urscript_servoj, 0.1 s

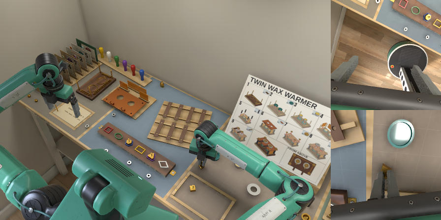R joints 83 36 -85 106 -95 92 -110, 550 -126 33, 0 0 -100, 1 -100 0, 6. L joints 133 74 -96 116 -62 115 -132, 404 397 314, 0 0 -100, 0 -100 0, 110. Torso joints 550. Base. Camera -198 -264 1166, 63 26 -73, 37 -93 -1
servoj([1.4509, 0.6262, -1.4914, 1.8569, -1.6607, 1.6065, -1.9217]) # right
rq_move(240) # right
servoj([2.3152, 1.2962, -1.6701, 2.0325, -1.0882, 2.0116, -2.3042]) # left
rq_move(0) # left
set_torso([0.550])
set_base([0.000, 0.000, 0.0000])

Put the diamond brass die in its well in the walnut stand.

servoj([1.4595, 0.6255, -1.4849, 1.8579, -1.6501, 1.6169, -1.9027]) # right
rq_move(255) # right
set_base([0.000, 0.000, -0.0003])
